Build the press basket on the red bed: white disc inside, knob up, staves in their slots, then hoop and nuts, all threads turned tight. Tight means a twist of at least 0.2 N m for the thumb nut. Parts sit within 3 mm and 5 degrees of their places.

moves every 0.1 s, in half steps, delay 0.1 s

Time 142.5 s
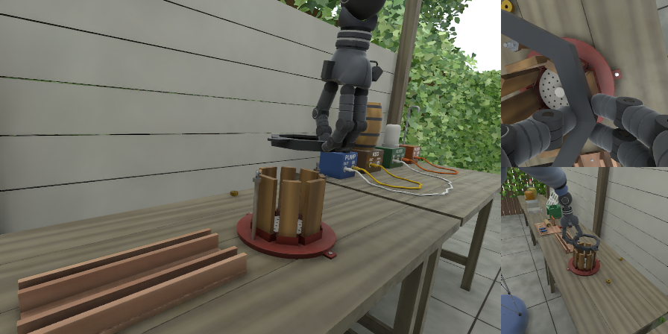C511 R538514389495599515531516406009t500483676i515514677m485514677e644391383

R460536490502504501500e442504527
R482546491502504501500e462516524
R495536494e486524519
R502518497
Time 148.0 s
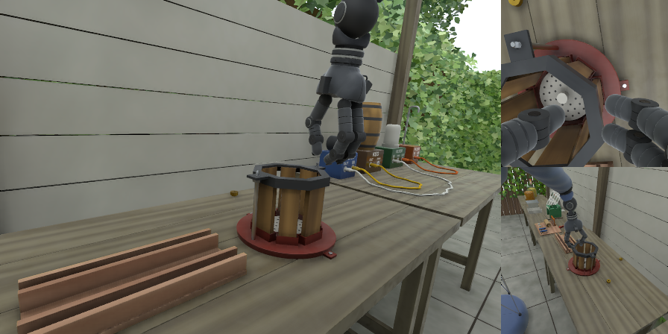C511 R547517399495599514549514414037t500470676i515529678m485528678e651385376

R566482569498466493500
R554500575498464493500
R543518582498462493500
R526534585498460493500
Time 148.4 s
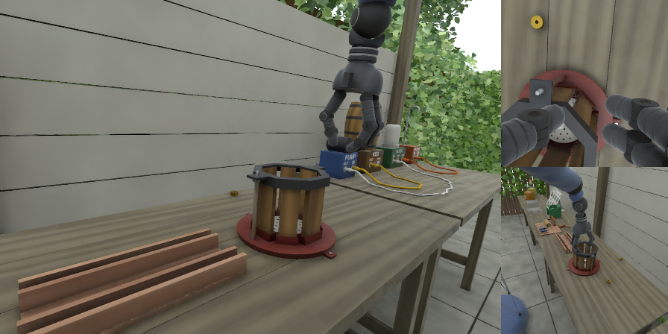C511 R560515415497600509570509430037t500470676i515529678m485528678e656384372

R512546584496462495500
R500556577498466496500
R492562571500468497500
R488564569500468497500
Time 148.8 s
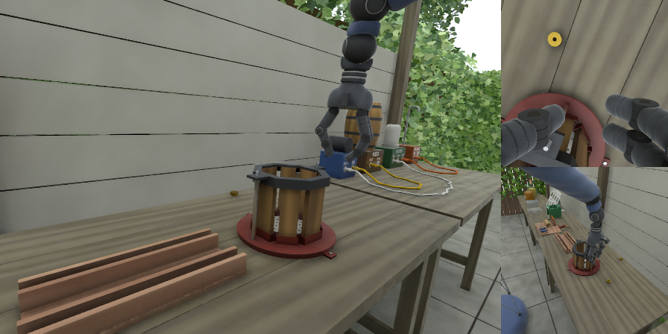C511 R562527434498600505588504452037t500470676i515529678m485528678e648390381

R487564568500468497500
R485568566500468497500
R486570562500470497500
R486574555498470499500
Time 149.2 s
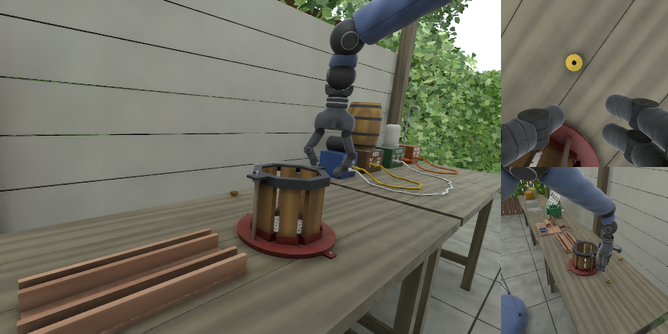C511 R559542449500600502597501475037t500470676i515529678m485528678e637401392

R489576542498472499500
R493564522500480500500
R496546505500488500500
R500520497
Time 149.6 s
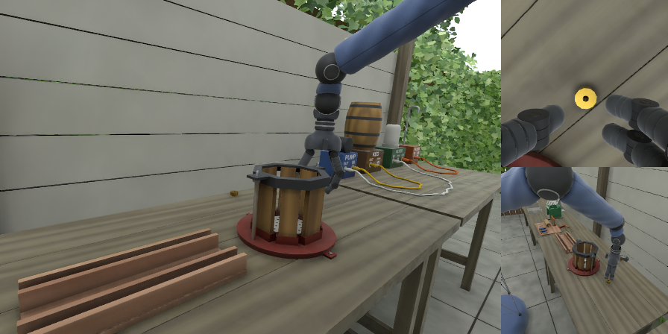C511 R558558458501600499600499492037t500470676i515529678m485528678e630411399

hold
hold
hold
R500498497
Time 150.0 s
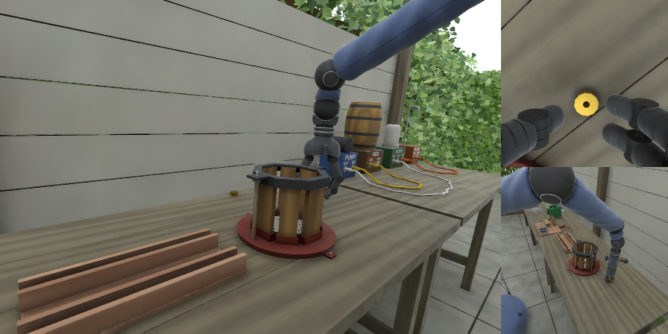C511 R558560457501600499600499494037t500470676i515529678m485528678e630412399

hold
hold
R500498497
hold
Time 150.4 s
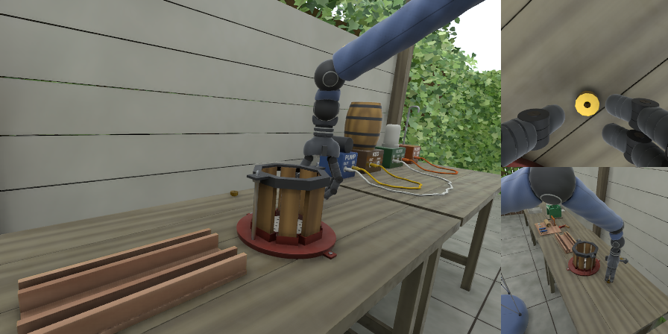C511 R557560457501600499600499494037t500470676i515529678m485528678e630412399

hold
hold
R501510498t500502500m500499500
R501524498503502500500t500507498i500495499m500495499
R501528498t500503499i500498500m500498500
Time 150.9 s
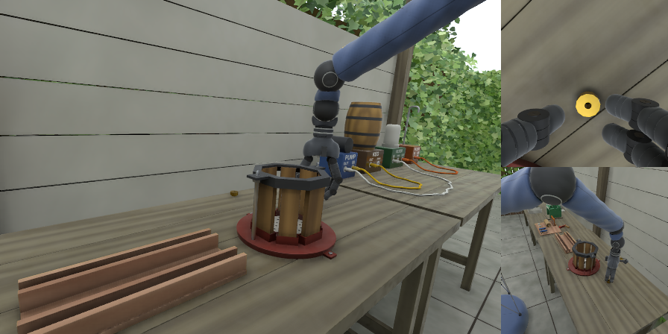C511 R557562457501600499600499493035t500471676i515529678m485528678e630414400

R501522498500502500500t500508498i500494499m500494499
R502518497t500497501i500501501m500502501
R501516496t500500502i500498501m500498501
R500510497t500501502i500497501m500497501
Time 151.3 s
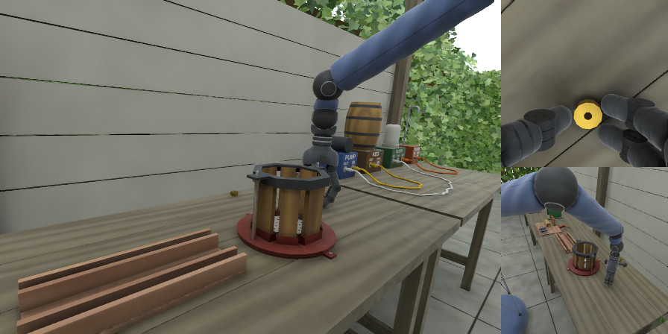C511 R557568457501600500600499492028t500475676i515525678m485525678e629418402

Ri500496500m500495500
Rt500505500i500495500m500495500
Rt500506500i500495500m500494500
Rt500506500i500495500m500495500
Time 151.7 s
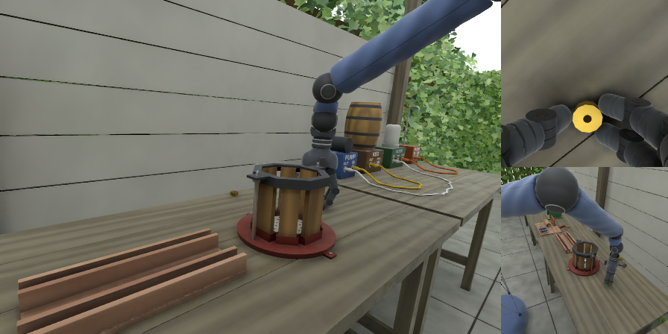C511 R557569457501600500600499492021t500477677i515521678m485520678e629418402

R504500498t500506498i500496499m500496499
Rt500516493i500489495m500488495
R504496498t500526487i500481492m500481491
R502476497t500528486i500479491m500478490
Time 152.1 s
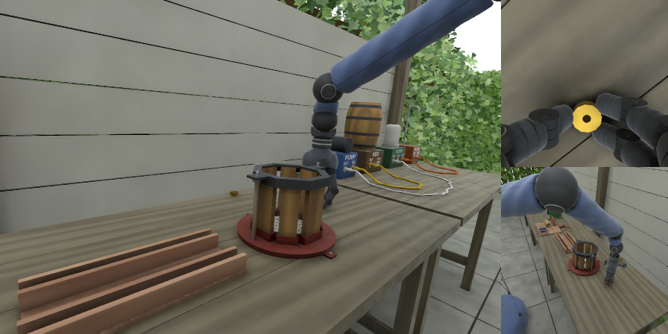C511 R557569457500600500600499492017t500480677i515519678m485519678e629418402

R502448497500496500500t500528486i500478491m500477490
R503420492503482500500t500527487
R504404485503468500500
R506398475501456498500
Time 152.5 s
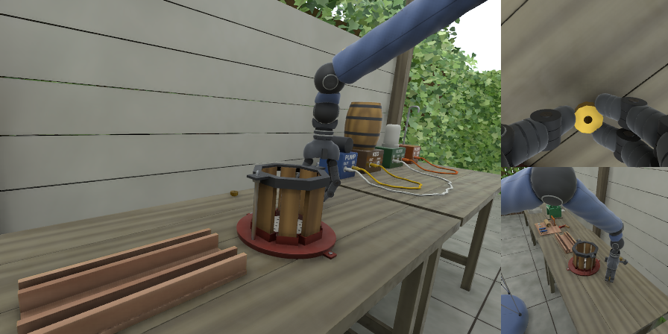C511 R558557457501600501600499502016t500481676i515519678m485519678e630405396

R510402463500448497500
R516408452500444497500
R516412445501442498500
R511416436501440498500
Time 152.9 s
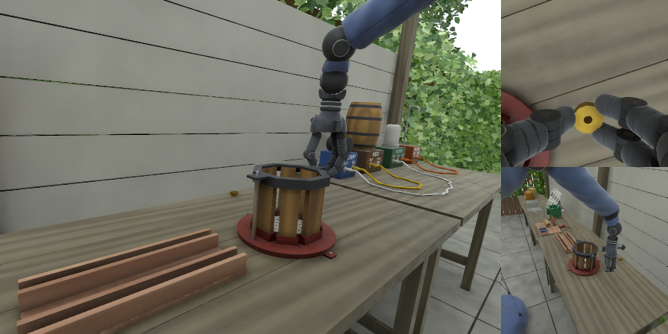C511 R560536448502600503591497541016t500481676i515519678m485519678e631385384

R503422430500438497500
R484438425498436496500
R464454425498438496500
R454476431500446497500
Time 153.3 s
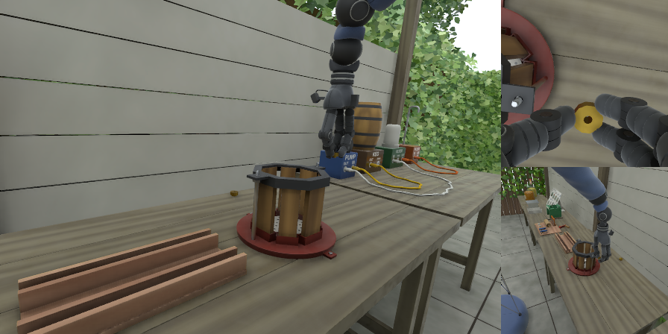C511 R558521433502600504561495579016t500481676i515519678m485519678e629369372

R456496442498456499500
R472512464498474499500
R486522482500488500500
R496516492499496502500
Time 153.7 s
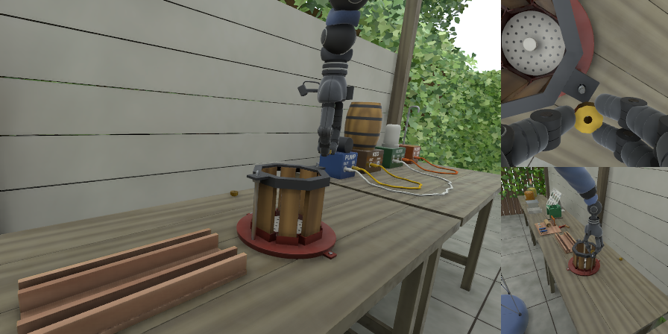C511 R550521423503600505537494593016t500481676i515519678m485519678e625368372

hold
hold
R500494497
R500496497
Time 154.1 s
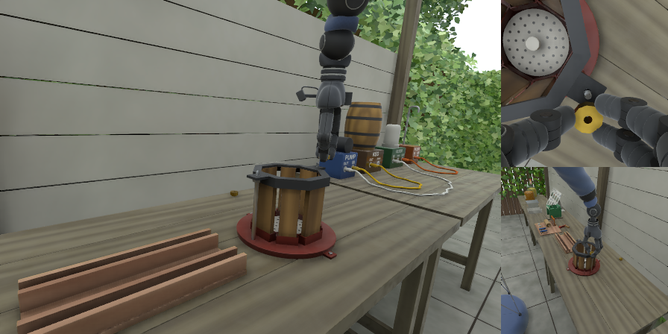C511 R550523422502600504536495593016t500481676i515519678m485519678e625368373

hold
R498498499500494500500
R493500502500480500500
R488500506500472500500
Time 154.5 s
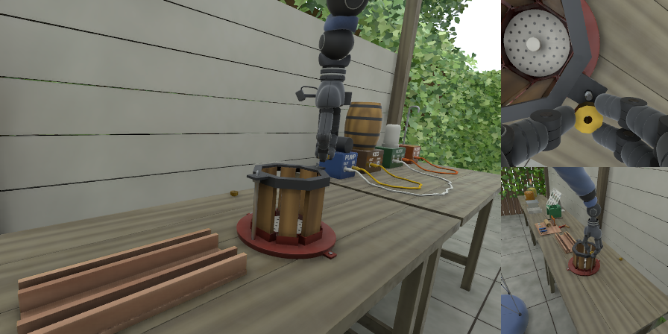C511 R549523423502600504532495595016t500481676i515519678m485519678e623368373

R488500506499472502500
R490500503499480502500
R498502499500490500500
R502502497
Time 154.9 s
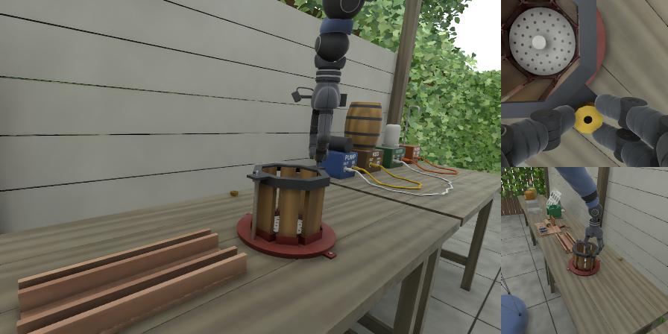C511 R546524424501600504515496599016t500481676i515519678m485519678e621368374

R502504497
R500506497
R500508497
R502506497
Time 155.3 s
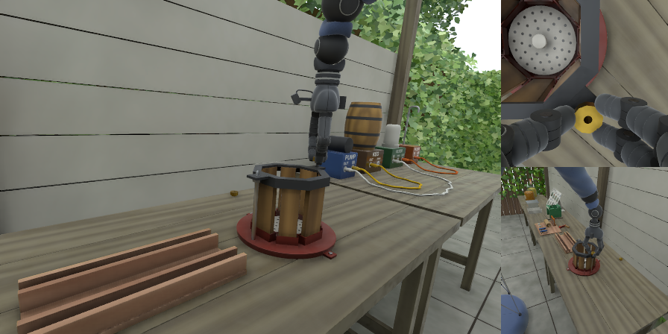C511 R546526424501600504515496599016t500481676i515519678m485519678e621369375

R502502497
hold
hold
R501500498500542500500
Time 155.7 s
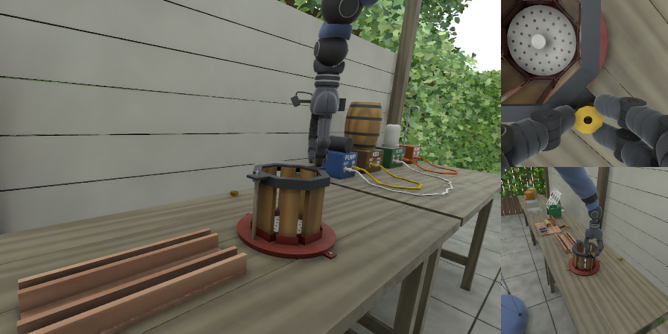C511 R547527424501600504515496599015t500481676i515518677m485519678e621370375

R498500499500584500500
R498500499500596500500
R498500499502600501500
R500500500502600501500
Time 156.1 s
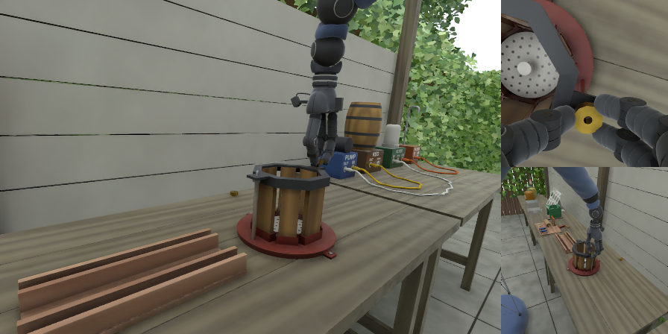C511 R546527424504600503574495567015t500481676i515518677m485519678e624376380

R500500500500600500500
R500500500500600500500
R501500498500598500500
R501500498500598500500t500526488m500476489
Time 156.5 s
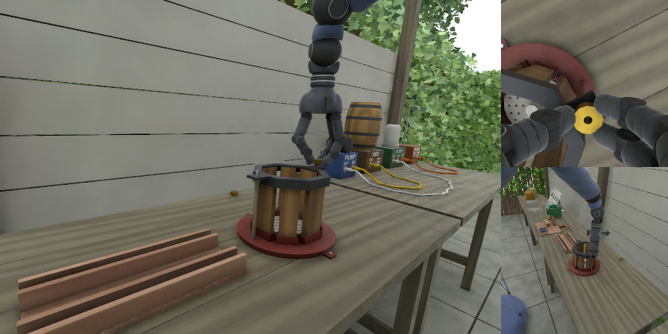C511 R546527425505600500600495497015t500481676i515518677m485519678e629384384

R501500498500598500500
R501498498500600500500
R501498498500600500500
R503500500500598500500
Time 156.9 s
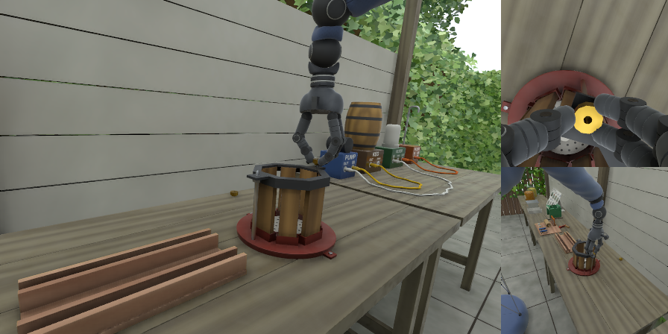C511 R546527425503600497571496430015t500481676i515518677m485518678e635392388

R502498497500598500500
R502498497500600500500
R502500497500598500500
R502498497500594500500
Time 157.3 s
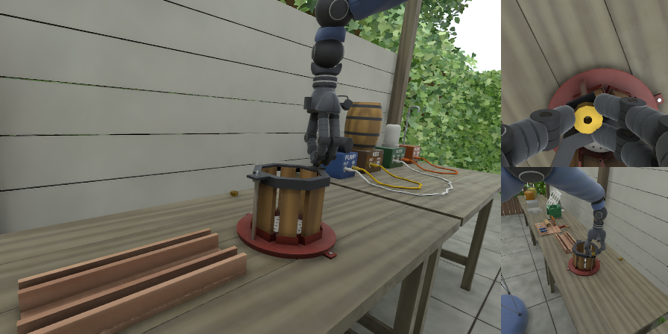C511 R547527426501600496504496400015t500481676i515518677m485518678e641400390

R502498497500594500500
R502500497500594500500
R502498497500596500500
R501498496500596500500
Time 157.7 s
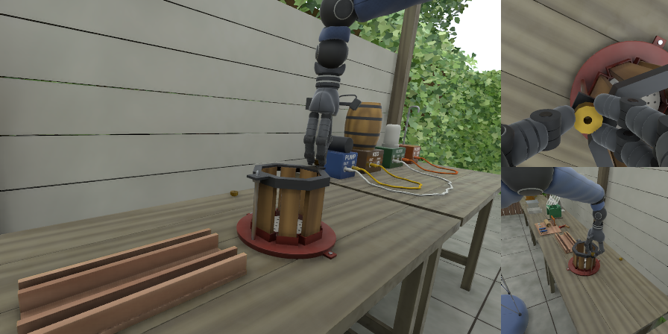C511 R547527425498600497437496423015t500481676i515518677m485518678e646406391

R501498496500594500500
R501498496500594500500
R501498496502596501500
R500498497502594501500
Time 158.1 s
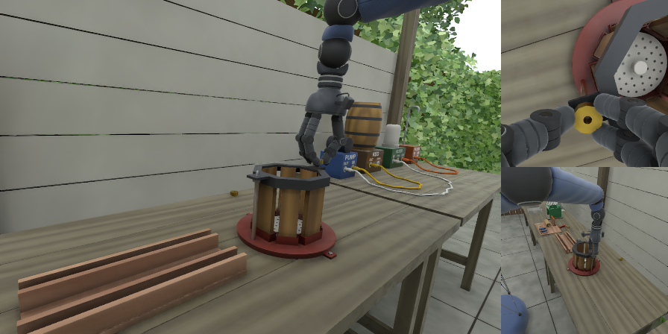C511 R547527425497600500401497485015t500480676i515518677m485518678e650410391

R500500497500590500500
R500498497499592502500
R500498497500590500500
R500498497500592500500t500525489i500481492m500478491
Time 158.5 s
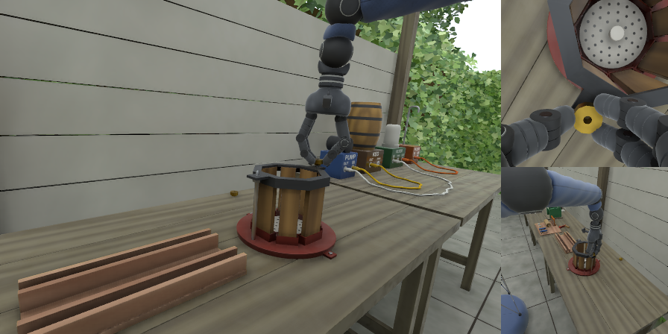C511 R547527424498600502414497552015t500480676i515518677m485518678e651415393

R500500497500590500500t500512495i500490496m500489496
R500500497502592501500t500500499i500500501m500500501
R501498498500580500500t500499500i500501500m500501500e492510507
R504496498494546498500t500498500i500503500m500503500e486498505
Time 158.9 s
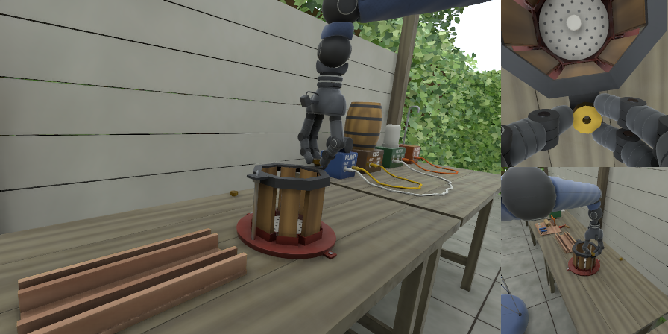C511 R547527424499600503464497593019t500478676i515519678m485519678e650418394

R504496498492506497500t500497500i500504499m500504499e483478500
R503496500497470498500t500495500i500505500m500506500e486468495
R503496500500448500500i500505500
R502496497500442500500i500503500m500503500
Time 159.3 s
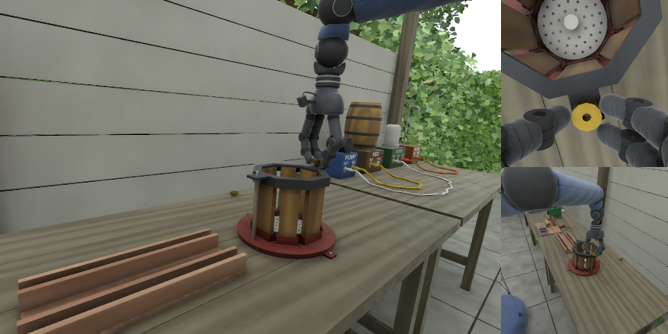C511 R547527424501600500450500587029t500473676i515525678m485525678e648412393

R503496500500432500500i500501500m500501500
R502496501500418500500
R500496500500410500500
R500496500500406500500
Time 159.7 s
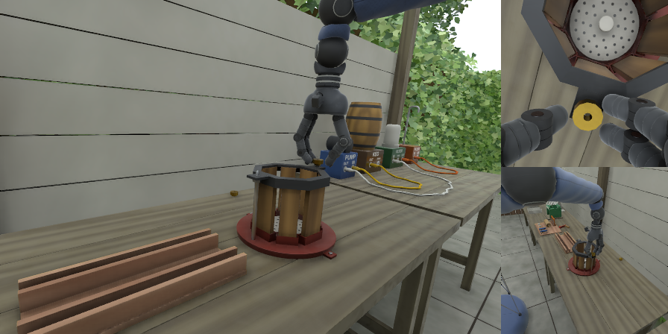C511 R547527425501600500410501543031t500473676i515526678m485526678e646409392

R500498500500406500500
R500496500500408500500
R500496500500408500500e488474493
R498496499500406500500
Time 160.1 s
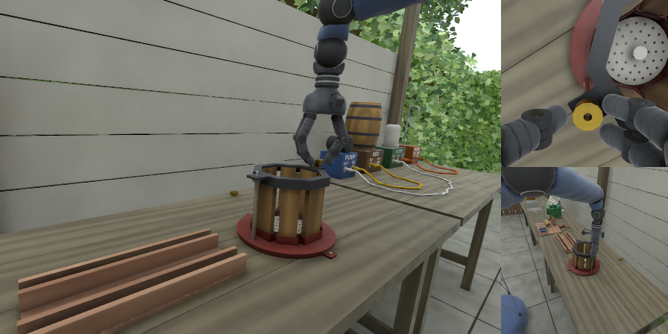C511 R547527426501600500404501472031t500473676i515526678m485526678e644403391

R498496499500406500500
R498496499500406500500
R500498497500406500500
R498496496499406502500
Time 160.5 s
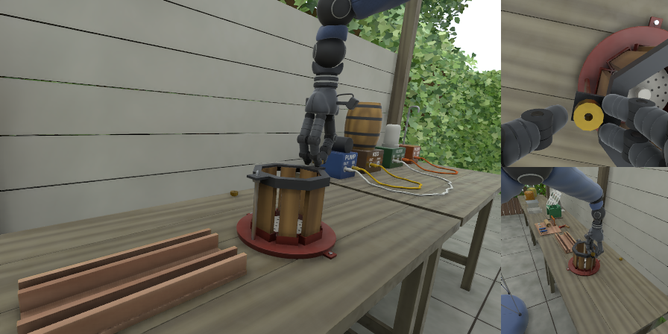C511 R547527426501600500446501416031t500473676i515526678m485526678e640398389

R498496496499404502500
R498496496502402501500
R498496496502406501500e488490499
R499496494500410500500
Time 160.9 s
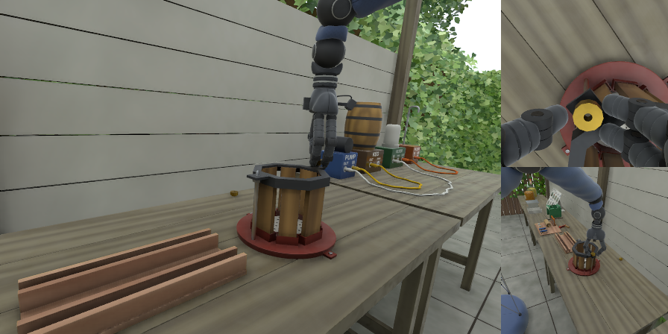C511 R546527425501600500517500402031t500473676i515526678m485526678e638392387

R499498494500412500500
R499496494500408500500
R499496494500404500500
R502496494500402500500
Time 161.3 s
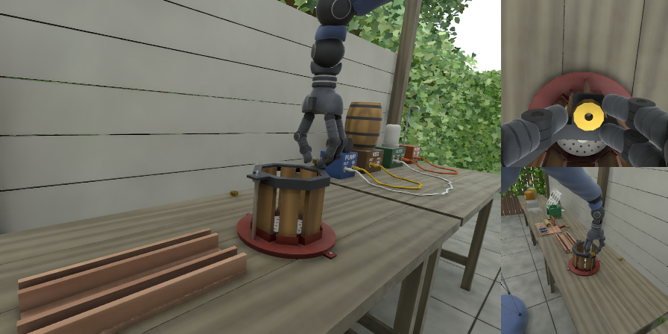C511 R545527425501600500578499437031t500473676i515526678m485526678e633386385

R502496494499402502500
R504496495499402502500
R504496495502402501500
R504496495502402501500
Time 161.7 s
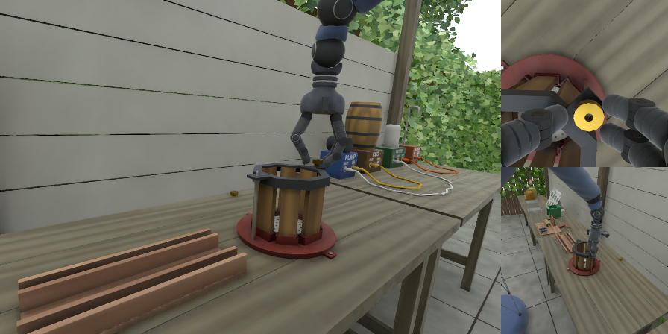C511 R546527424501600500600499507031t500473676i515526678m485526678e629379381

R505496494500402500500
R505496496500402500500
R504496495500402500500
R505496496500402500500t500504500i500496500m500495500
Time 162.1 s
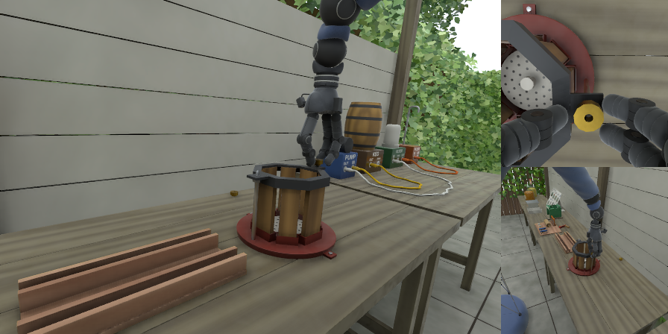C511 R546527424501600500567499574031t500473676i515526678m485526678e623372377

R504498498499402502500e465476486
R504496498499414502500t500504500i500496500m500495500
R504496498500452500500t500504500i500496500m500495500
Rt500504500i500501500m500501500
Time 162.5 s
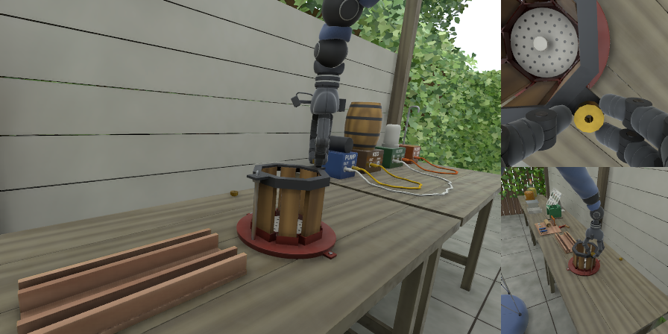C511 R547527424501600500515500599022t500478676i515523678m485521678e617367374

Rt500504500m500501500
Rt500506498i500494498m500494498
R500496497500512500500t500516493i500484495m500485495
R500496497500550500500t500525488i500477492m500478492
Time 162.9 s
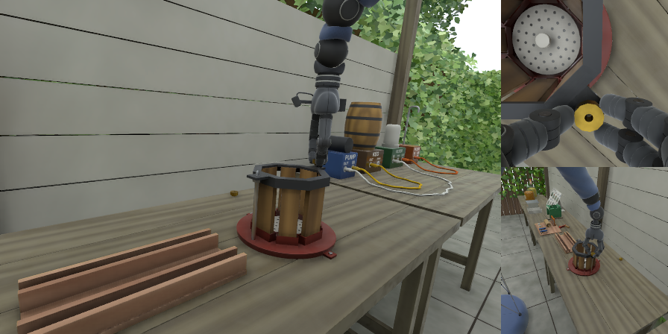C511 R547527424501600500518500598018t500480676i515522678m485519678e617367374

R498496496500584500500t500526487i500477491m500479491
R497496498502596501500m500479491
R497496498502598501500m500481492
R498496499500598500500i500478491
